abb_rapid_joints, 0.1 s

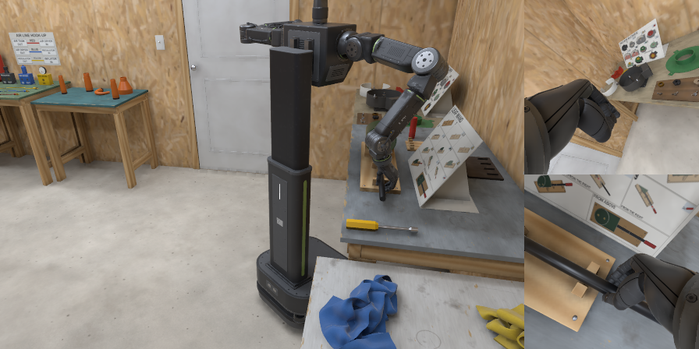R joints 5 89 -128 105 108 58 35, -35 -452 925, 0 43 -90, 60 -72 -35, 14, tips 10 26 104, 15 52 105, 3 52 105, -11 52 102, -24 54 92. L joints 87 100 -84 119 72 -46 26, 461 438 1252, 21 0 -98, -98 0 -21, 0, tips 17 -37 68, 15 -38 104, 5 -36 63, -9 -34 55, -19 -32 50. Torso joints 927. Base. Camera -1138 -1238 1595, 52 74 -43, 81 -59 -3
T_ROB_R: MoveAbsJ [4.9,88.6,-128.0,104.9,107.7,58.0,34.8], vmax, fine, tool0;
T_ROB_R: g_MoveTo 13.5;
T_ROB_R: Set_thumb [9.6,26.0,104.0];
T_ROB_R: Set_index [15.3,52.2,104.8];
T_ROB_R: Set_middle [2.6,52.1,104.7];
T_ROB_R: Set_ring [-10.6,51.6,102.4];
T_ROB_R: Set_little [-24.2,53.8,91.5];
T_ROB_L: MoveAbsJ [87.3,100.2,-84.4,119.0,72.1,-46.3,26.2], vmax, fine, tool0;
T_ROB_L: g_MoveTo 0.0;
T_ROB_L: Set_thumb [17.3,-36.9,67.7];
T_ROB_L: Set_index [15.1,-38.2,103.9];
T_ROB_L: Set_middle [4.9,-36.1,62.7];
T_ROB_L: Set_ring [-8.6,-33.9,55.3];
T_ROB_L: Set_little [-19.0,-32.2,50.5];
Set_torso [926.8];
Set_base [0.0,0.0,0.0];

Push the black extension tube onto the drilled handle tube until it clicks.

T_ROB_R: MoveAbsJ [5.3,89.3,-127.6,106.1,108.5,57.2,33.6], vmax, fine, tool0;
T_ROB_R: g_MoveTo 0.0;
T_ROB_R: Set_thumb [18.4,67.7,78.1];
T_ROB_R: Set_index [16.9,29.4,94.2];
T_ROB_R: Set_middle [3.6,41.0,99.7];
T_ROB_R: Set_ring [-9.8,45.7,100.1];
T_ROB_R: Set_little [-23.1,51.1,91.1];
T_ROB_L: MoveAbsJ [87.3,100.2,-84.4,118.8,72.2,-46.3,26.2], vmax, fine, tool0;
T_ROB_L: Set_thumb [17.3,-37.5,67.8];
T_ROB_L: Set_index [14.8,-40.0,104.9];
T_ROB_L: Set_middle [4.9,-35.8,63.1];
T_ROB_L: Set_ring [-8.7,-33.9,55.2];
T_ROB_L: Set_little [-19.0,-32.2,50.4];
Set_base [-0.1,-0.1,0.0];
